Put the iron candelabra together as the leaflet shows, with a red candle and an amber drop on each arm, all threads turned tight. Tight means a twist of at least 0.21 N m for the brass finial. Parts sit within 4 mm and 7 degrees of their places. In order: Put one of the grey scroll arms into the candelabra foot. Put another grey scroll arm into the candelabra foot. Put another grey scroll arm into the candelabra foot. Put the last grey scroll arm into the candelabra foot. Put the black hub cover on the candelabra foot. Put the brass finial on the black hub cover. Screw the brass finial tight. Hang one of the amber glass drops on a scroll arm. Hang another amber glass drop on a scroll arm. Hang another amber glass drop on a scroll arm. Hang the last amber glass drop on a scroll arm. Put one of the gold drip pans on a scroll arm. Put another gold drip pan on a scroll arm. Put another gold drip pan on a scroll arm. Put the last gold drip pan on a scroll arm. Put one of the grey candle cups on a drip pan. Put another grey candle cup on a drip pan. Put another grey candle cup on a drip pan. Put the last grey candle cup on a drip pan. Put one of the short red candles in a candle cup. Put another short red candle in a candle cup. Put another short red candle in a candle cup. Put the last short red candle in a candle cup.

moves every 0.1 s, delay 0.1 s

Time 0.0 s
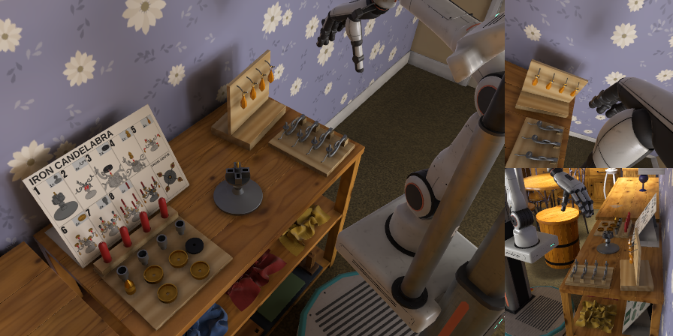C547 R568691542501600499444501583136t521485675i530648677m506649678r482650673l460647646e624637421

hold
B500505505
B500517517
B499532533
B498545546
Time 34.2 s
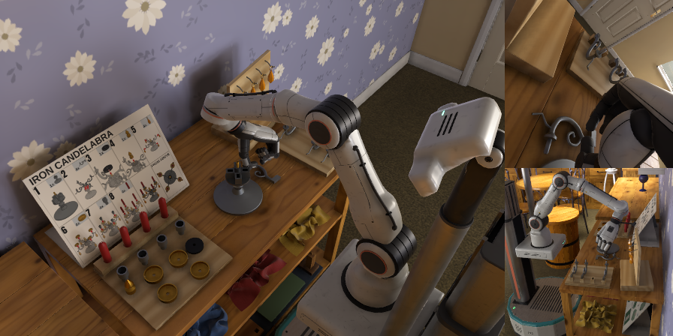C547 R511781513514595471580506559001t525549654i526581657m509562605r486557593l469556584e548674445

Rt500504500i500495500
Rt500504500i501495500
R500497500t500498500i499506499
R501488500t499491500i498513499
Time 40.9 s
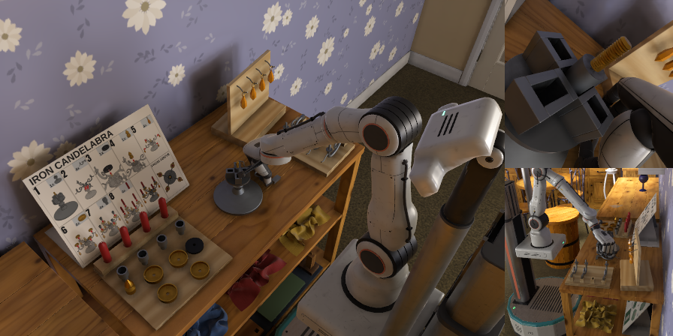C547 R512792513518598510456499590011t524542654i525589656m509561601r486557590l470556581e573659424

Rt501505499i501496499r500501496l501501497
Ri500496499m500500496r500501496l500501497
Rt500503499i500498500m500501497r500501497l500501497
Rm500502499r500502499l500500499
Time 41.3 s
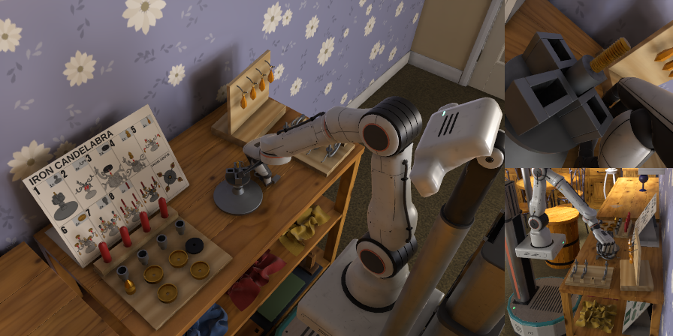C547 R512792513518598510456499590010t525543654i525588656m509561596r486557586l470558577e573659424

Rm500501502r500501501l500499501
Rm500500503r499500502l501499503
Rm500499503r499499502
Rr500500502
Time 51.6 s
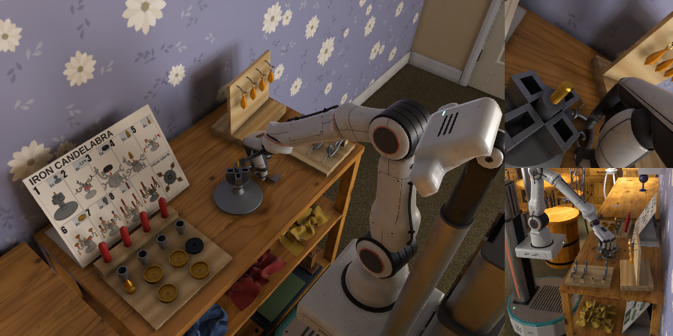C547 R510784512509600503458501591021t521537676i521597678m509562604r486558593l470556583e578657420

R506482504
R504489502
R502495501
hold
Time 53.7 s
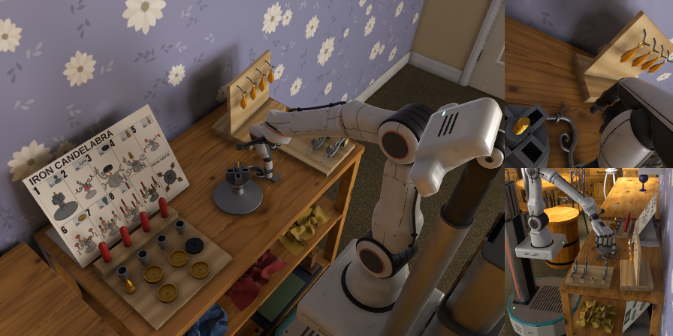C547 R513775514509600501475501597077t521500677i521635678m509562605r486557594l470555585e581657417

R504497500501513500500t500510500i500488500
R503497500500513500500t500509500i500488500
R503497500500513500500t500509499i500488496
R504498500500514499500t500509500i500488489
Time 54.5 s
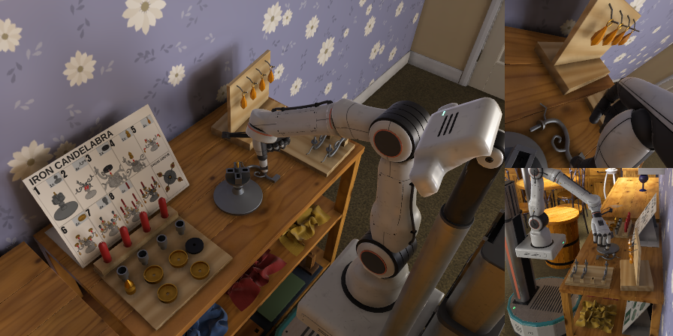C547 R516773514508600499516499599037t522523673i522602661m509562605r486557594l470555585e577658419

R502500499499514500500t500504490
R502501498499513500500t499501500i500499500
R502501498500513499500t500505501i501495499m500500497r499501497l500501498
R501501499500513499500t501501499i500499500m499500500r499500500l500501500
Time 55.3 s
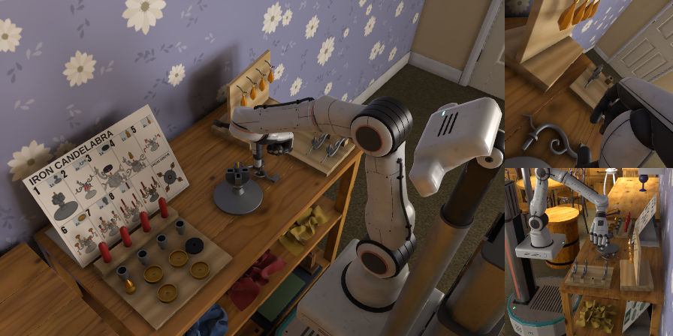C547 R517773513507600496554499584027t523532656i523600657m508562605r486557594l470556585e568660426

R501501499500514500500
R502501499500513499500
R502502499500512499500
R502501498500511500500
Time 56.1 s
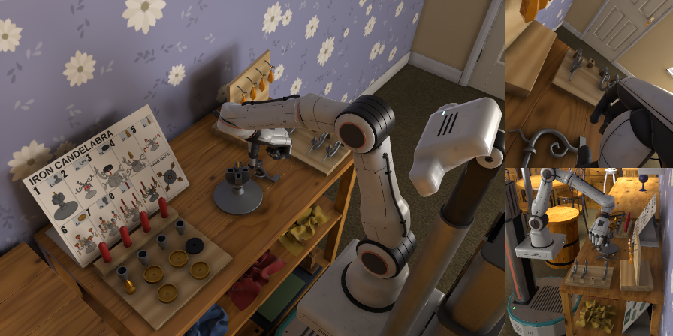C547 R517774512506600495577498564027t523532655i523600657m509562606r486557594l470555585e562663431

R500501500500500500500
R496508501
R491517503500499500500
R488523505
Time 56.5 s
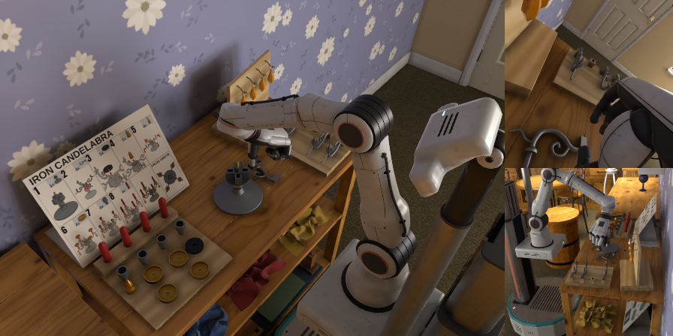C547 R517776512506600495577499563027t523532655i523600657m509562606r486557594l470555585e561663432

R488524504500499500500
R492521502
R497516500
R500513499
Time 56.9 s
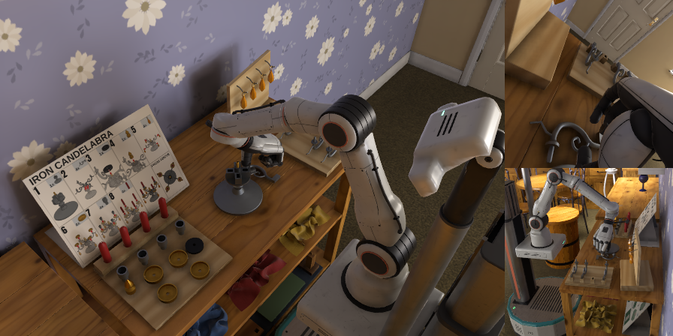C547 R512785514507600494576498565027t523532655i523600657m509562606r486557594l470555585e554668437

R501511499
R501506499
hold
hold
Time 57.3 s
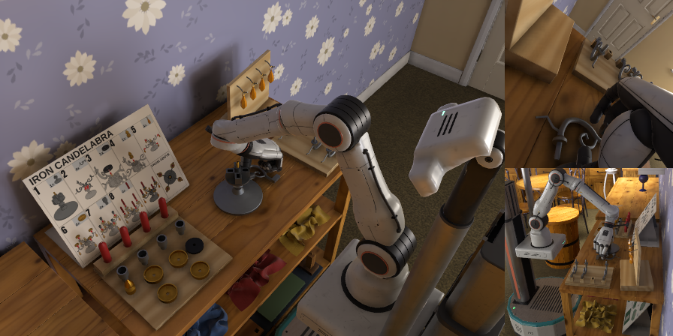C547 R512791514507600494576499565027t523532655i523600657m509562606r486557594l470555585e552669438

hold
R502500501
R503500502
R504500503
R505500503
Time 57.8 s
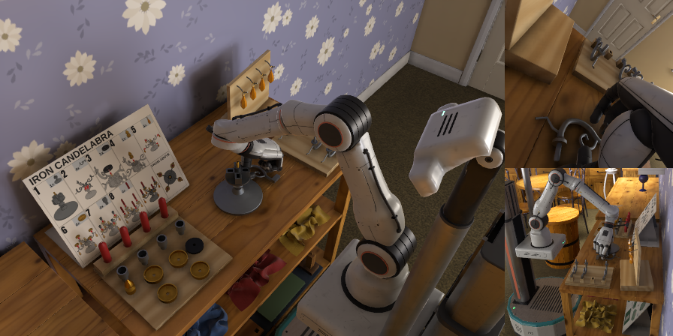C547 R512791514506600494576499565027t523532655i523600657m509562606r486557594l470555585e552669438

R505501502
R504502502
R503502502
R503502502
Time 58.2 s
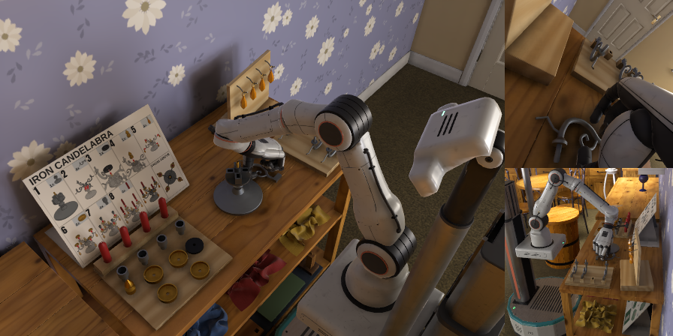C547 R514792515506600494576499565028t523532655i523600657m509562606r486557594l470555585e553669439

R501499499
R500498499
hold
hold
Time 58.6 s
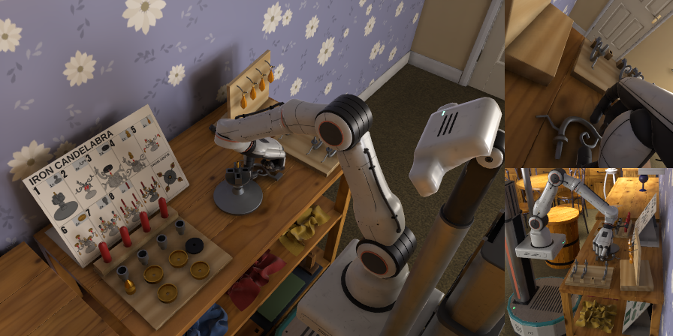C547 R514792516506600494576499565028t523532655i523600657m509562606r486557594l470555585e553669439

hold
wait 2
R502499501499499503500
R504499503497498506500
R505499504497499505500
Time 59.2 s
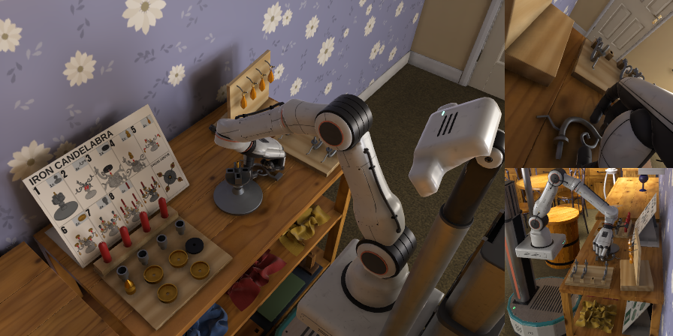C547 R514792516506600494576499565027t523532655i523600657m509562606r486557594l470555585e554668439

R505499505498500503500
R504499504
R504499504499500501500
R504499504
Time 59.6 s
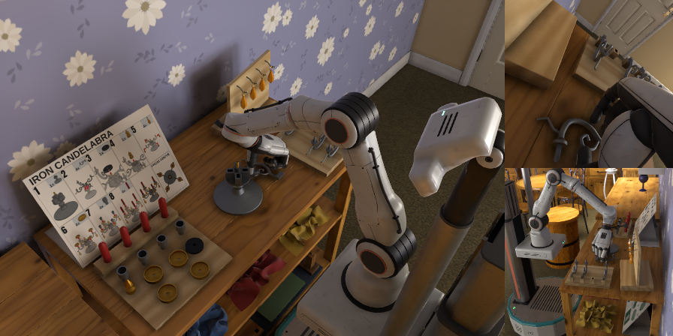C547 R515792518500600490575507566028t523532655i523600657m509562606r486557594l470555585e556667439

R505499504499500501500
R504500503
R503500502
R502500501500500501500
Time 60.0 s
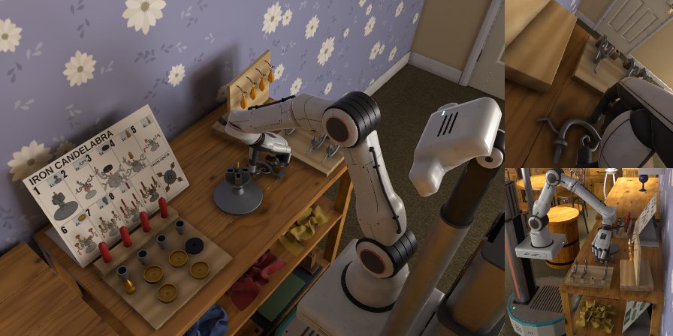C547 R517792519498599489575509566028t523532655i523600657m509562606r486557594l470555585e557667440

R502501500
hold
R501499500t500501499
Ri500501500
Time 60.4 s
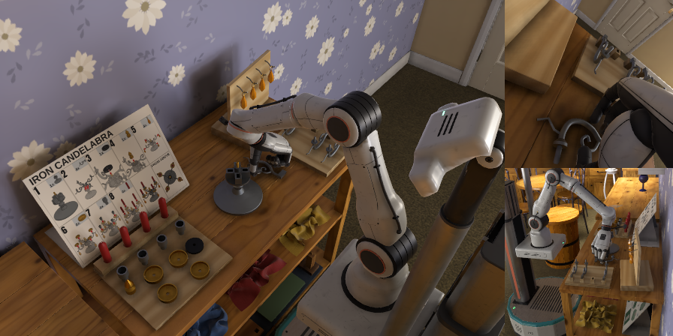C547 R517792520498599489575509566028t523532655i524600656m509562606r486557594l470555585e557667440

hold
Rt499501500
hold
hold
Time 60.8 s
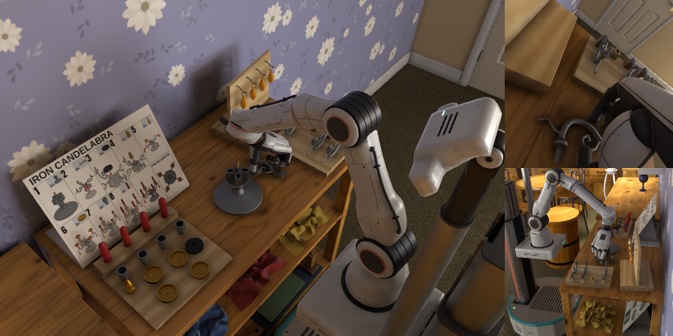C547 R517792520498599489575509566027t523533654i524601656m509562606r486557594l470555585e558667440

hold
R500499498
R499499497
R500499497t501499501
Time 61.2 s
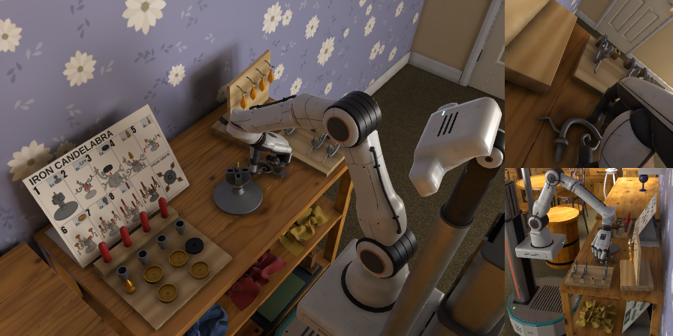C547 R517792519498599489575509566027t523533654i524601656m509562606r486557594l470555585e557667440

R502500497
hold
R501499499
Rt500502500
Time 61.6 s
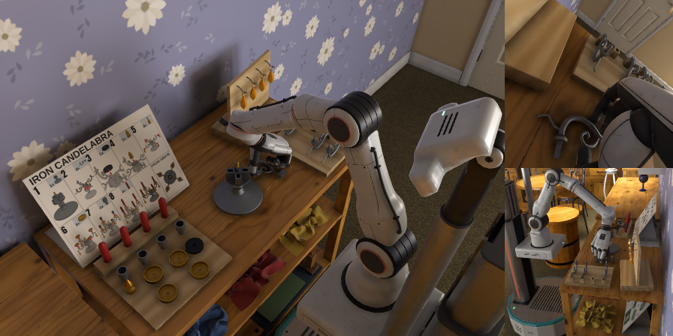C547 R517792519498599489575509566028t523532655i524601656m509562606r486557594l470555585e558667439

Rt500503499i500499500
Rt500506499i500496499m500500498r500501498l501500498
Rt501509498i501493498m500499495r500500496l501500496
Rt501511497i501490497r500500496
R501500499500500499500t500505499i500496499m500500495r500500496l501501496
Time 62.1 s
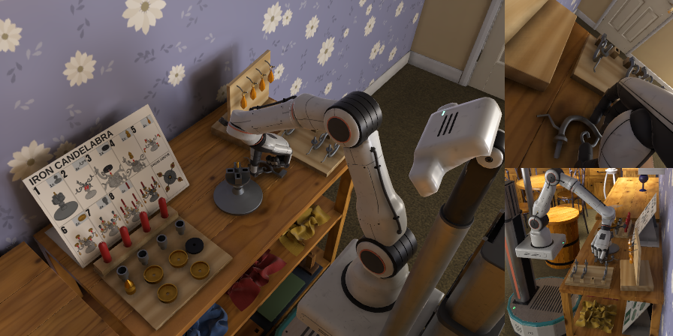C547 R517792519498599489575509566020t524538654i524597655m509561602r486557591l470556582e558667439

R501501499t500503499m500500495r500500496l501501496
R501502499501500498500m500500496r500501496
R501502499501500497500i500498500m500500496r500501496l500501497
R500503499501500497500t500502500i500499500m500500496r500501496l500501497
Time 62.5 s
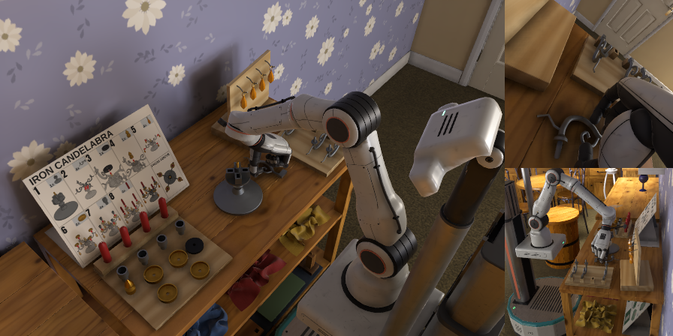C547 R517792519500599490575507566020t524538654i524597655m509561596r486557586l470557578e557667440

R500503499502500498500t500501500i500500501m500501497r500502498
R501503499502500498500t501500501m500501500l501500500
R501504499502500497500i500501500m500501503r500501502l501499502
R501504499502500497500t501500501m500500505r500500504l500499503
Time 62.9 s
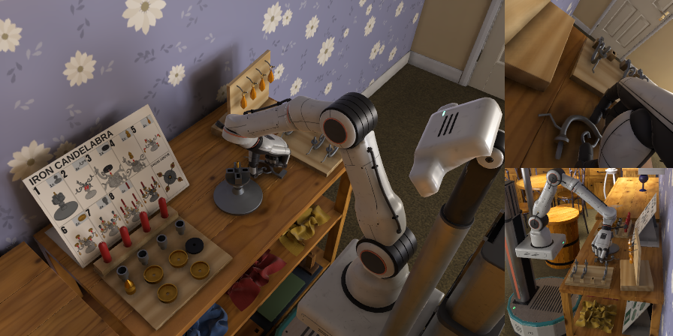C547 R517793519503600492575503566022t524537654i524598656m509562594r486559583l470558576e555668440

R501503499502500498500m500500505r500499504l500499504
R501502499501500498500t500502500i500498500
Rt500504499i501497500m500500499r499500499l501500499
Rt500506499i501496500m500500496r499501496l501501497
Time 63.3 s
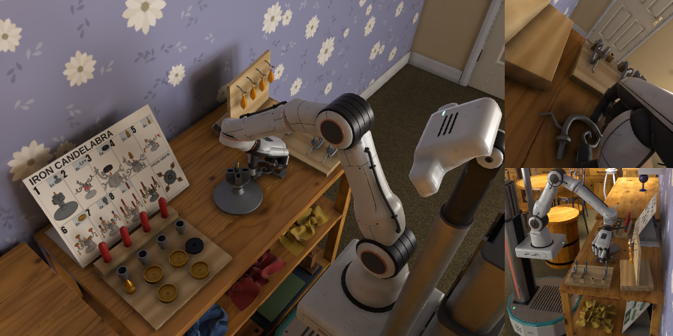C547 R517793519506600495575499566023t524536655i524599655m509562599r486558588l469556580e554669440

Rm500500496l501501497
Rt500505499i500496499m500500496r500501496l501501497
Rt500506498i500494498m500501496r500501497l500501497
Rt500507498i501493498m500501498
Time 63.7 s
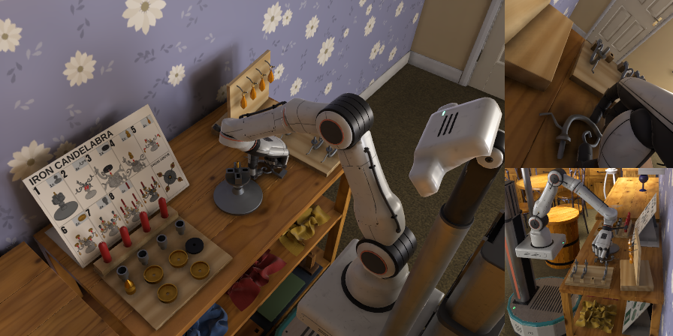C547 R517793519507600495575498566022t524537654i524599656m509562594r486559584l470558576e554669440

hold
Rt500508498i501492498l501500500
Rr500501500
Rt500509498i501491498m500500499
hold
R501501499t501510497i502490497m500500498r499501498l500501499
R501499499
R501497499
R501497499
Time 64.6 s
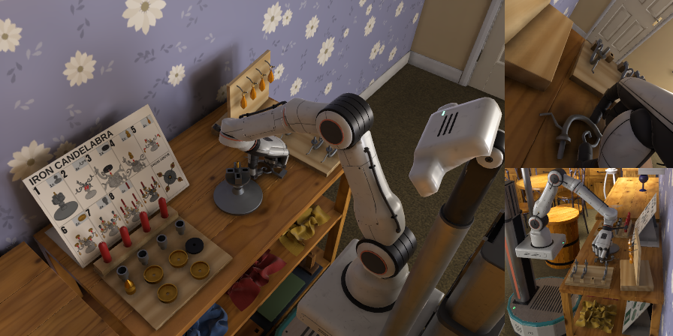C547 R517793519507600495575498566022t524538654i524598656m509563590r485561581l469559573e554669440

R501496499
R501495499
R500491500
R500488500
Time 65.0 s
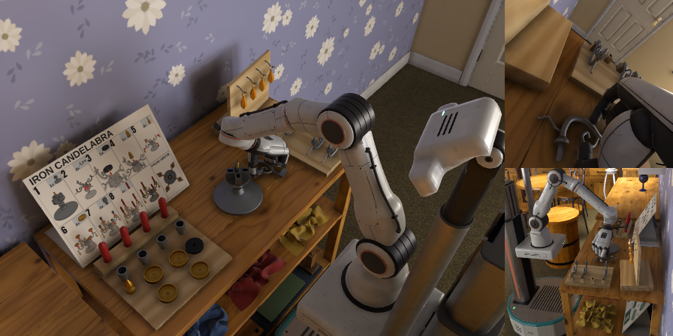C547 R517792519507600494575499566020t524539654i524597656m509563590r485561580l469559573e554668439

R501487499t500510497i501490497
R501487499
R500491500
R500495500
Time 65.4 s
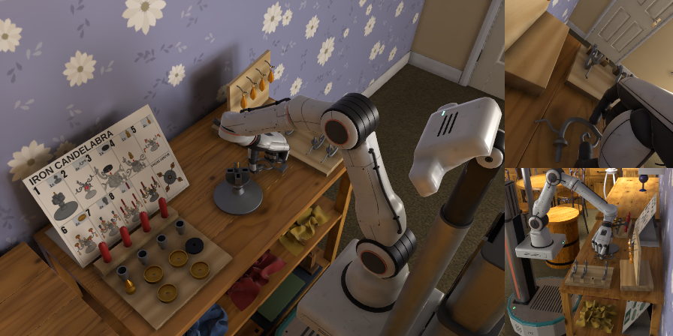C547 R517787518507600495575499566020t524539654i524596656m509563590r485561580l469559573e556667438

hold
Rt501511497m500501499r500501499l500500499
hold
R500493500499502501500
R499484500497503502500
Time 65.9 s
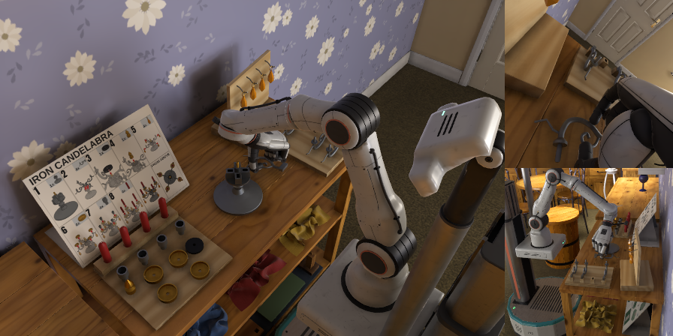C547 R517786519507600494575498566020t524539655i524597657m509564589r485561580l468559572e556667438

R497476499493505505500
R495472499490509508500
R494473499488511510500
R493477499486511511500
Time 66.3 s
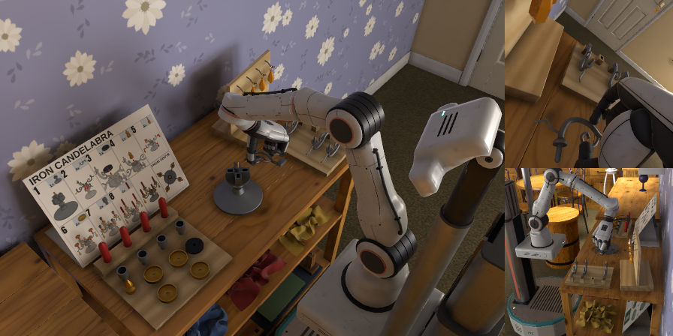C547 R515777518499599485581510558020t524539655i524597657m509564589r485561580l468559572e559666438

R494479499486511512500
R494481498488511512500
R494483497488512513500
R494484497488512513500
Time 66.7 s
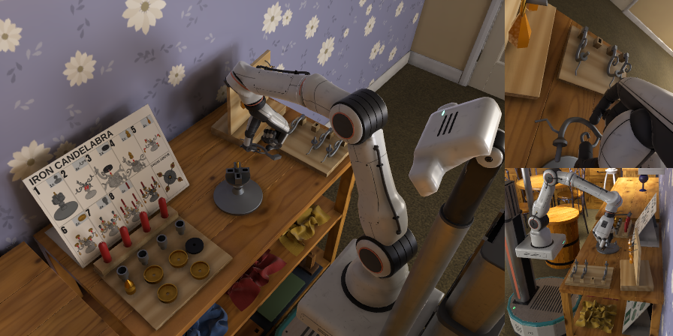C547 R510767516478592469586534539020t524540655i524597657m509564589r485561580l468559572e561667442

R494485498489511514500
R494486497490511514500
R494487496491512514500
R494487496491512515500
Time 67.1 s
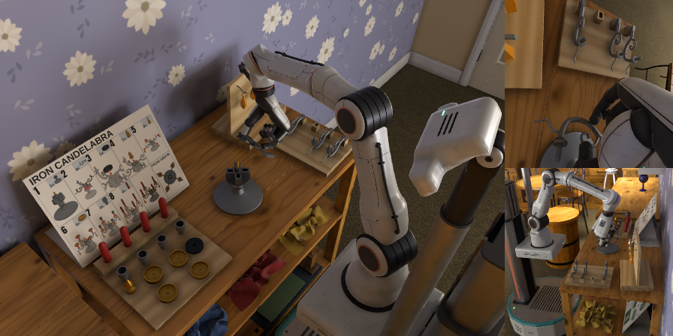C547 R506761515454580461582555517020t524540655i524597657m509564589r485561580l468559572e565667445

R494488495492511516500
R494490495493511516500t501510496i502489495
R494490495493512516500
R494491494493512516500
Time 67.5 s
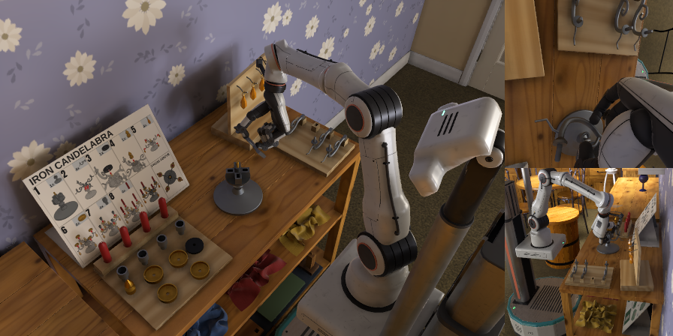C547 R501755513431562463568573496020t524540655i524597657m509564589r485561580l468559572e570665444

R494493494495511516500
R494494494496511516500
R494495493496512516500
R493496493496512517500
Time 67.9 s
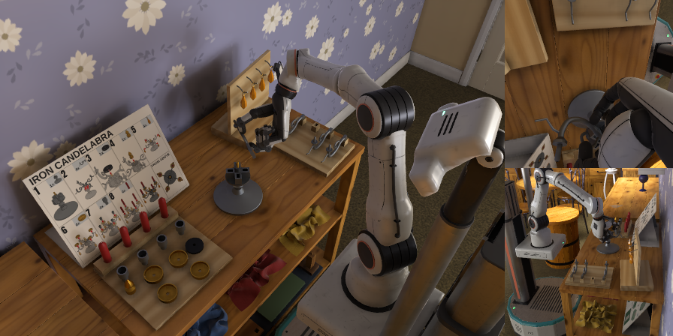C547 R496751511412540472546586479020t524540655i524597657m509564589r485561580l468559572e575663440

R492499493497512517500
R492503492498511517500
R494508493499510514500
R496513495499507509500
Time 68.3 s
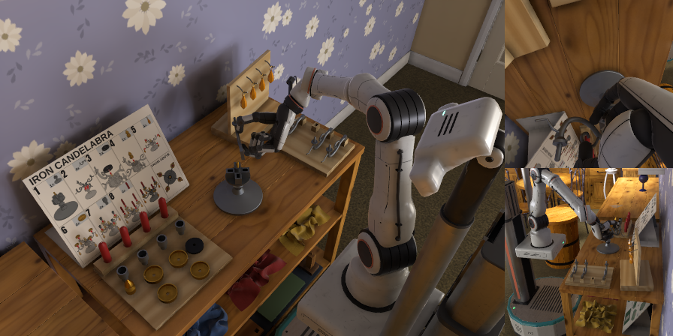C547 R492749510402514488517594469020t524540655i524597656m509564589r485561580l468559572e579661435

R498512497500504505500
hold
hold
hold
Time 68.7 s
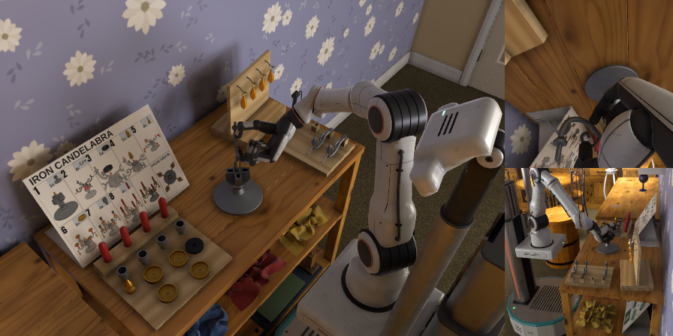C547 R490753509400504495506595468020t524540655i524597656m509564589r485561580l468559572e579661435

hold
hold
R500500498
hold
R500499499
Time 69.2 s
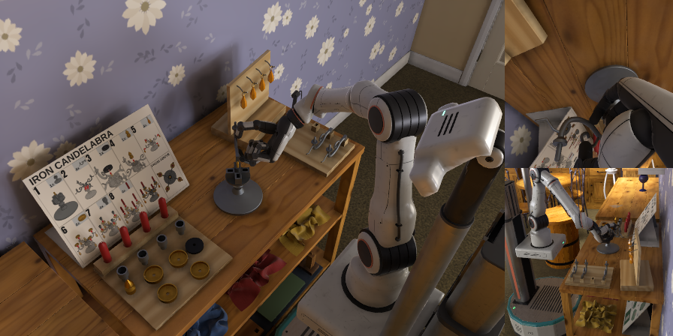C547 R490753509400505495506595468020t524540655i524597656m509564589r485561580l468559572e579660435

hold
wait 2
R501501500
R501503500500501499500
R501503500
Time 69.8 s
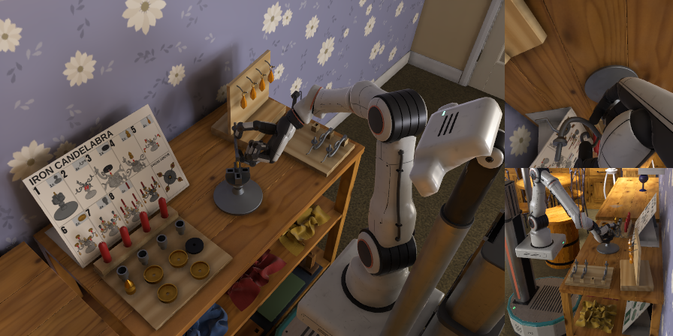C547 R490753509400505495506595468020t524540655i524597656m509564589r485561580l468559572e579660435

R500502499
R500503499
R501504499
R501505499
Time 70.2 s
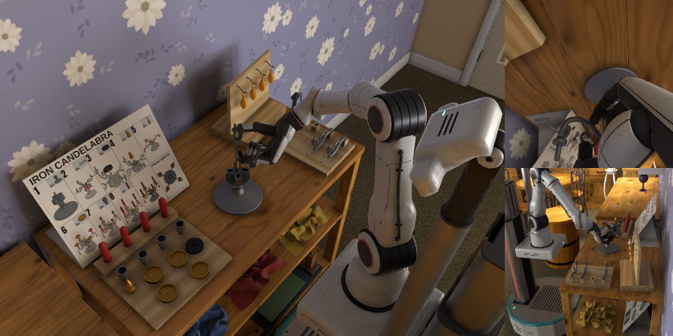C547 R490755509400506495507595468020t525539655i524597656m509564589r485561580l468559572e579661435

R500499499
R500496499
hold
hold
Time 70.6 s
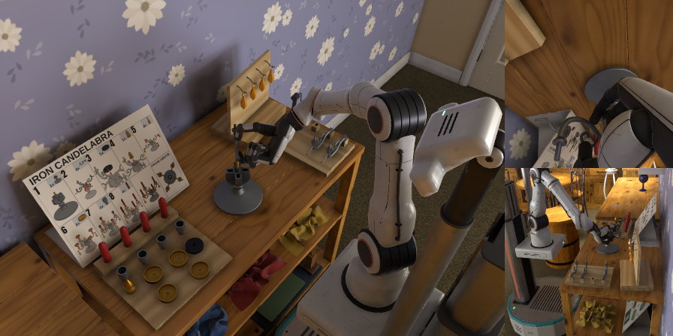C547 R490755509400506495507595468020t525539655i524597656m509564589r485561580l468559572e579661436

hold
Rt499510496
hold
R501496499
R501492499
R501493499
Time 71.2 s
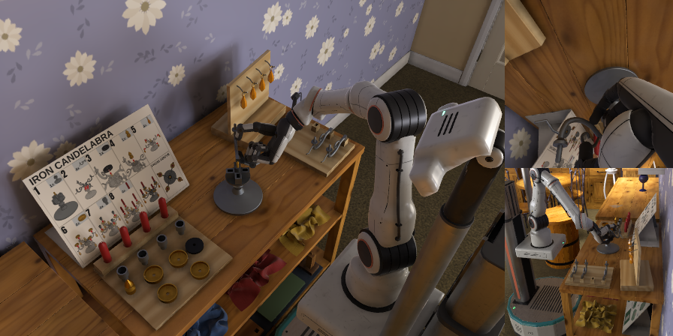C547 R490755509400506495507595468020t523539655i524597656m509564589r485561580l468559572e579661435

hold
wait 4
R501498500
hold
hold
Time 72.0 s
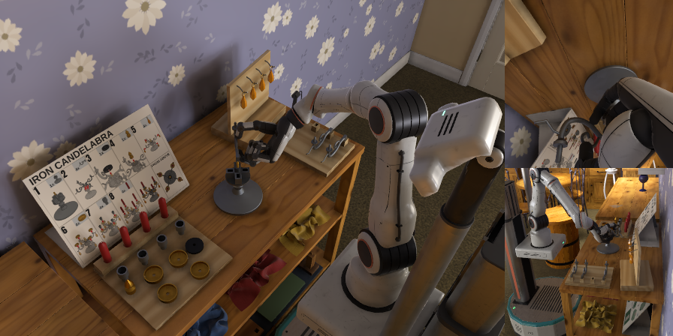C547 R490753509400506495507595468020t523539654i524597656m509564589r485561580l468559572e579660434

hold
R500500500
R499502500499500501500
R499503500
R500503500
R501503499
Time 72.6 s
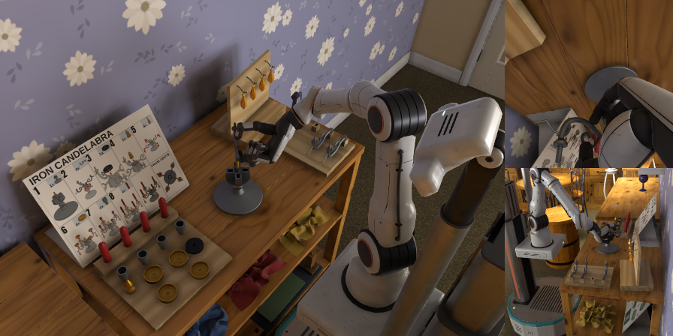C547 R490754509400505495506594467020t523539654i524597656m509564589r485561580l468559572e579661436

R501503499
R501504500
R501504500
R500504499
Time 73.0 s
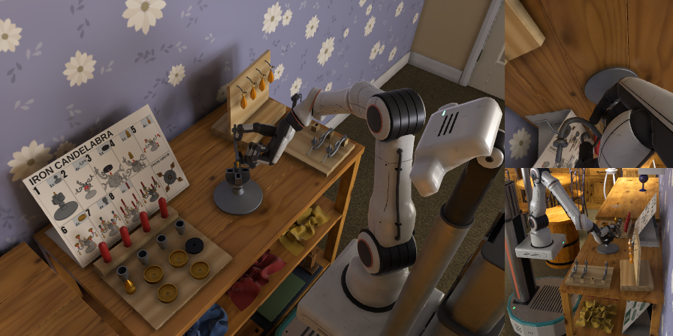C547 R490756509400505495506594467020t523539654i524597656m509564589r485561580l468559572e579661437

R500505499
R501505500
R501505500
R500504499
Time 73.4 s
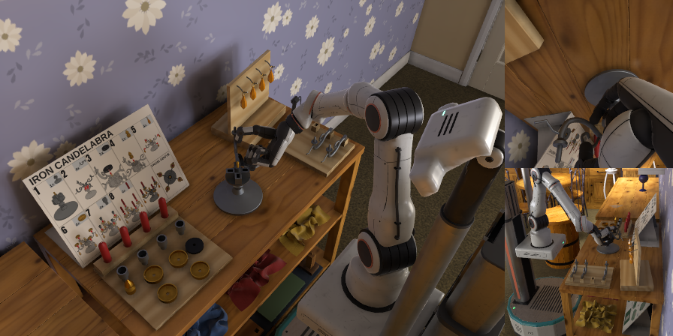C547 R490758509400505495506594467020t523539654i524597656m509564589r485561580l468559572e578662438

R500504499
R501503500
hold
hold
